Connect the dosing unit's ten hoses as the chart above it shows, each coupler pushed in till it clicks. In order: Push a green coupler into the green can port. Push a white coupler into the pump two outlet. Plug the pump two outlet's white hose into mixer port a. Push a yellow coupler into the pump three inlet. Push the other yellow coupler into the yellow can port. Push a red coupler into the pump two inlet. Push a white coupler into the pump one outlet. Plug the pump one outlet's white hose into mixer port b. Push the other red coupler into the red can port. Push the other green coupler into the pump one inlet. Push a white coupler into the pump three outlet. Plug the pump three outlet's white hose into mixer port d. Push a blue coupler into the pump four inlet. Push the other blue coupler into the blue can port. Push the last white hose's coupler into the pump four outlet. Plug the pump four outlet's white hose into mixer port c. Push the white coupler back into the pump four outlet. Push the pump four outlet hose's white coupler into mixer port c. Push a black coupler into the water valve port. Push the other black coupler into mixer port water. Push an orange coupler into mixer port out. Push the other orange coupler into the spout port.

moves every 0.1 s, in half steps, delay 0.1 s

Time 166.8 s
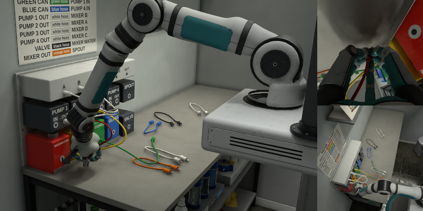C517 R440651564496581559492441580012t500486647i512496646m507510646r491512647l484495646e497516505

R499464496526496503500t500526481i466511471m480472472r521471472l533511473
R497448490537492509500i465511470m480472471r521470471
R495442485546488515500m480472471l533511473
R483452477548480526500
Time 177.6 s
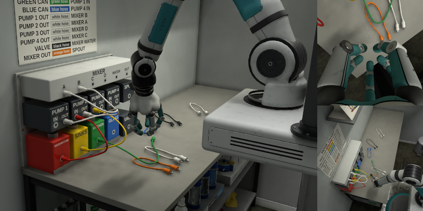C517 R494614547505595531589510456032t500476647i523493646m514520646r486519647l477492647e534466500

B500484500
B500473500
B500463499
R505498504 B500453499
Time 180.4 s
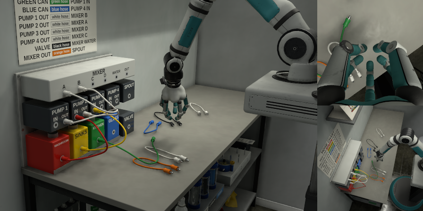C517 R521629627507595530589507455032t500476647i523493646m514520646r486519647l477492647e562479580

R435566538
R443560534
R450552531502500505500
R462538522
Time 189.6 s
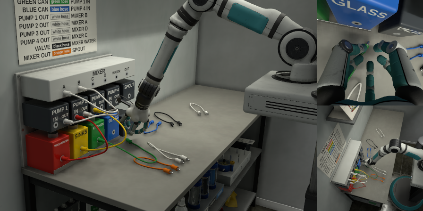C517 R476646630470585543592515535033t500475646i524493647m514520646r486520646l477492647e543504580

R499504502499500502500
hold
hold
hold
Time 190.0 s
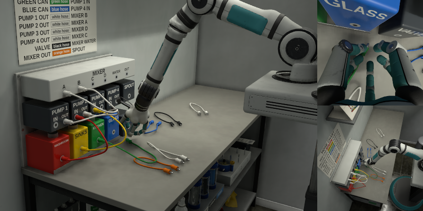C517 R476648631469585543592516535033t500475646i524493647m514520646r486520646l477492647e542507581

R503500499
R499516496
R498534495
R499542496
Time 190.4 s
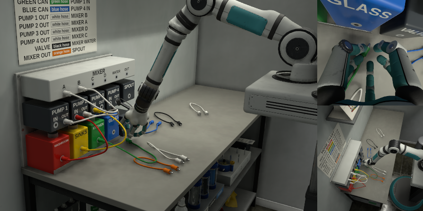C517 R475651631469585543592516535033t500475646i524493647m514520646r486520646l477492647e541508581

R501538498
R501532498499500502500
R502528501
R504518501
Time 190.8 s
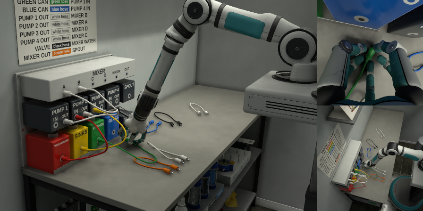C517 R475658630469585543592517535031t500475646i524493647m514520646r488519645l480493645e539515582

Rt500503500i496501500m498498500r498500502l500501502
Rt500505500i495501500m498496500r498499503l500502502
Ri495501500m498496500
R501508503t500505500m497496500r497499503l499503502
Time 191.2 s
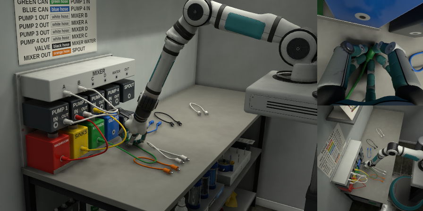C517 R475659630469585542592517535024t500479646i521493647m513517646r492515644l485492644e539517582

Rt500501500i497501499m499499500r496502502l496502502
Rt500503498i492503496m497496497r498498499l500503499
Rt500503498i490503495m496495497r499497499l502503499
Rt500503498m497496497l502503499
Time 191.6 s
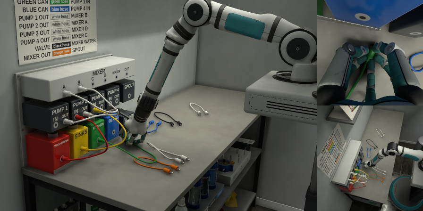C517 R475659630469585543592517535018t500483645i520493647m510514645r493514644l486493644e539517582

Rt500503499i489504495m497496498r500495499l504504499
Rt500503499i488504494m497496498r501494498l505504498
Rt500503498i486505493m497496497r502493497l506504497
Rt500504498i485505492m496495496l507505496
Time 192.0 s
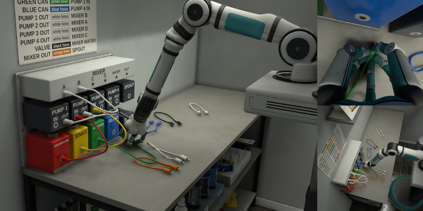C517 R475660630468585543592517535013t500486644i520493647m508511644r493514644l487493644e539517582

Rm496495497r503492497
hold
R504498501500506500500t500502499
R504484501501518503500
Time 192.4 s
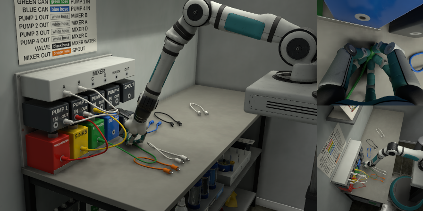C517 R475659630469585543592517534011t500487643i520493647m508510643r493513644l487493644e539517582

R505476498503526503500
R509478493503528503500
R517486487502528501500
R521494484500528500500
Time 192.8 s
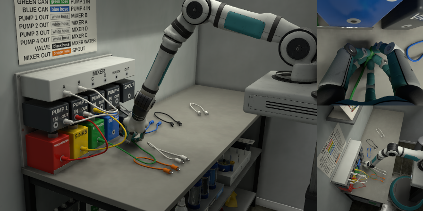C517 R476656629476583550597518516011t500487643i520493647m507510643r492513645l486493645e538515579

R521498484498528499500
R521498484499530497500t500502499
R520500486499528497500
R517504487499526497500l508505495
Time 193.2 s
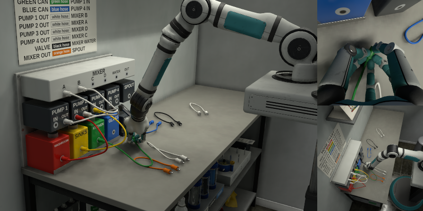C517 R480655626488584553598517494011t500487643i520493647m507510643r492513645l486493645e536515575

R511506493498524499500i485505492
R505508498497520501500
R504508501498514499500t500501499i487505493m498498498r502494496l506504496
Rt500494501i495502496m503504500r498500499l498502499
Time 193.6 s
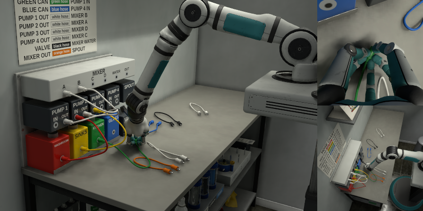C517 R482657624497585553596517478011t500487643i520493647m507509643r492514645l486493645e535517573

R502500501500502500500t500486503i505499499m508512503r492508501l489499501
Rt500484503i509498500m510514504r491510502l487497502
Rt500489502i510498501r491509502l488497502
Ri506498500r496505501l494498501
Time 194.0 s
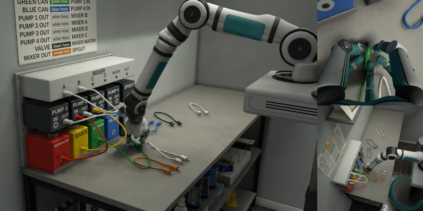C517 R482658624499585553596516476036t500473646i525492646m515521646r485521646l476492646e535518573

Ri502499500l496499501
Rr498502501l496499501
Rr498503502
Rl496499502
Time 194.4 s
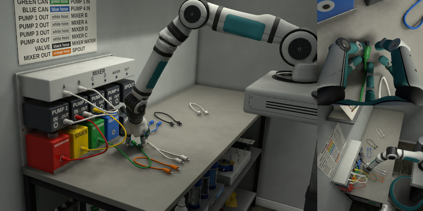C517 R482658624498585553596516476042t500470646i528491646m517524647r484523645l474491646e535518573

Rr497503502l496499502
Rl496499502
Rr497503502l495499502
hold
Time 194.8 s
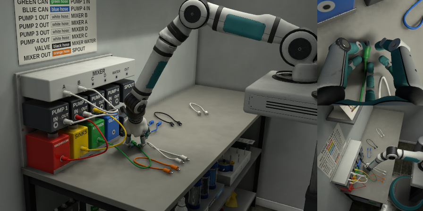C517 R482657624498585553596516476042t500470646i529491647m517524647r484523646l473491646e535518573

R504494499r496504502
R504478499l495499502
R503466503494500500500t500503500i497501500m498497500r502497500l503501500
R504462506481500499500t500505500i495502500m497496500r505494499l507502499
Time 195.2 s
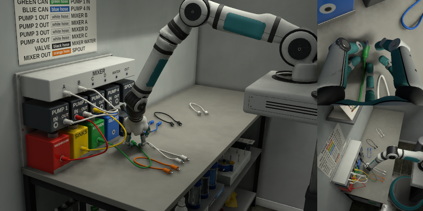C517 R482655624498585552596516476045t500470646i528491647m517524647r481526648l469490648e535516573

R505468510471500498500
R500474511468500499500t500503499i496501498m497496498r504495498l506502498
R499484508475500499500t500501500i499500500m500499500r501499500l502500500
R501492503
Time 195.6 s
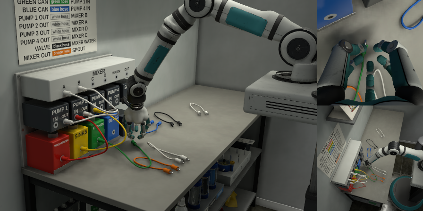C517 R482649625499594534596511474032t500476646i523492646m514519646r486519646l477493646e539509578

R503496499497500501500i500500501
R503498499
hold
R510494497498496499500
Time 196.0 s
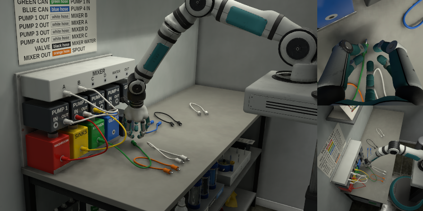C517 R482649625499595532596510473033t500475646i523492647m515520647r486520647l477492647e540509579

R523488489496490499500
R534484483496480499500
R537482480494470498500
R516490491495466502500
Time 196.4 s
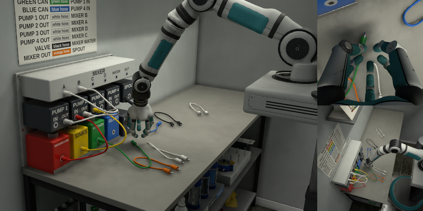C517 R487646622496596529598508484033t500475647i523492647m515520647r486520647l477492647e542504579

R481506510499468508500
R463516520501474509500
R465516519502482507500
R481508512502490507500
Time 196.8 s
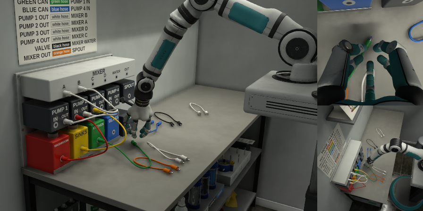C517 R482648624486595527599513506033t500476646i523492647m515520647r486520647l477492647e543504581

hold
R502498501
R502498501
hold
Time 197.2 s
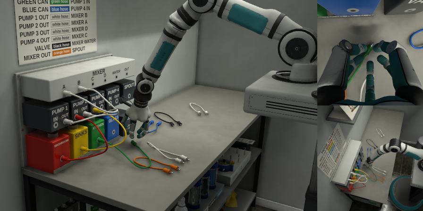C517 R480649625483595527598515509033t500476646i523492647m515520647r486520647l477492647e543505582

R502508501500498500500
R502526501
R502536501500498500500
R504540501
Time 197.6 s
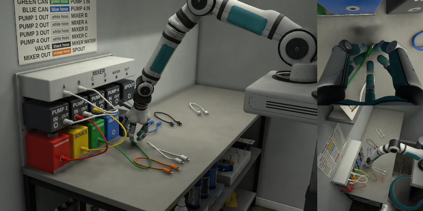C517 R480653625483595527598515510033t500476646i523492647m515520647r486520647l477492647e542508582

R504536501
R502530501
R503522499
Rt500501500i498501500m499499500r499500501l500501501
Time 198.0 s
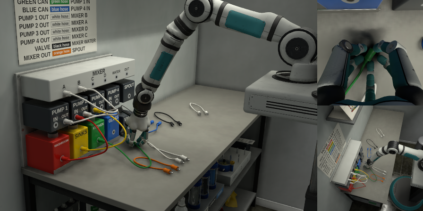C517 R480659625483595526598515511031t500476646i524492647m515520647r489518645l479492646e540514583

Rt500505500i499500500m497496500r499498502l502502501
R503514503501500498500t500501500i498501499m499499500r497502502l498501501
R504512501t500504498i490503496m495494496r500497499l503502498
Rm496494496r501497499l503503498
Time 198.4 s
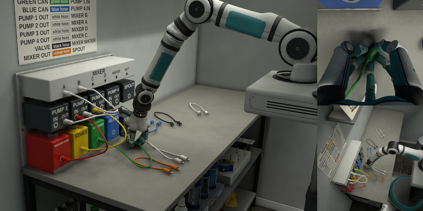C517 R480660625483595527598514511025t500478646i525492647m513518647r490516644l482493645e540515583

Rm497496497r500497499l502502499
Rt500501499l502502499
Rt500502499i490503496m499499499r500497499l503502499
Rt500503498i492503496m498497498r501497499l503503499
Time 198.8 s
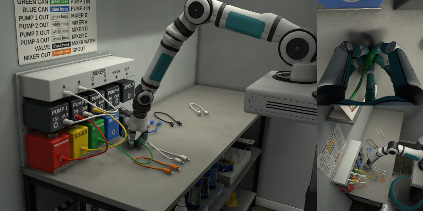C517 R480660625483595527598514511018t500481644i519494645m509513643r492513642l485493643e540515583

Rt500504499i492503496m497496498r501496499l504503499
Rt500503499i492503496m497496498r502495499l505503499
Rt500504498i491503495m497495497r502495498l505504497
R506504502502500501500i489504495m496494497r503494498l506504497
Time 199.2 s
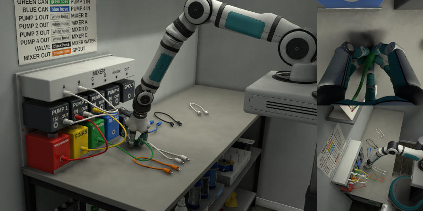C517 R480660625483595527598514511014t500483644i518494644m508512643r493512642l487494642e540515583

R506504502508500503500t500505497i489504494m496494496r503494496l507504496
R506502500511500504500i488504493m495493495r504493496l507505496
R505502498513500505500t500506497i487504492m495492495l508505495
R505502498514502507500t500508496i485505491m494491494r505491494l510506494
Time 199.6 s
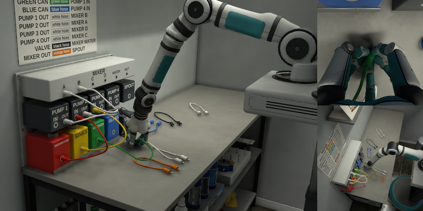C517 R480661625481593532598516512012t500484643i517494644m508511642r493511642l487494642e539515582

R505500498514502507500i484505491m493490493r506490494l511506493
R506500496514500507500t500509496i483506490m492489493l512507493
R506498496515500505500t500510495i482506489m492488492r507489493l513507492
R504498495514502507500t500511494i481506488m491487491r508488492l514507491
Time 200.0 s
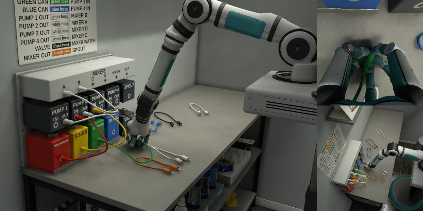C517 R480660625477588542597519513011t500484644i517495644m507511642r494510642l488494642e538515580

R503498497509500505500t500512493i479507487m490486489r509486490l516508490
Rt500513493i478507486m490485489l517508489
Rt500512494i479507487m490486490l516507490
Rt500509495i483505490m493489493r506490493l512506493
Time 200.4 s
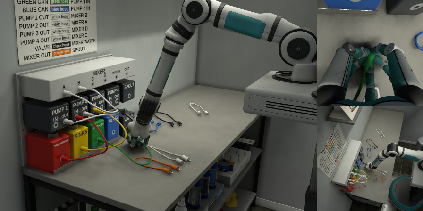C517 R480660624475585547597521514011t500485644i517495645m507511642r494510642l488494642e537515578

hold
R502496501m492488492r507489493
R502476501
R504456501
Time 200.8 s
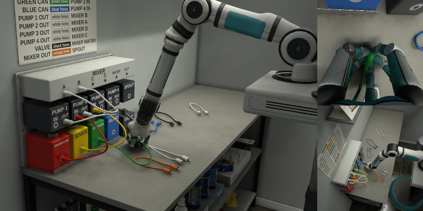C517 R480659624475585547597521514012t500485644i517495645m507511643r493511642l488494643e537515578

R502450501
R504460499
R502478501
R502492501
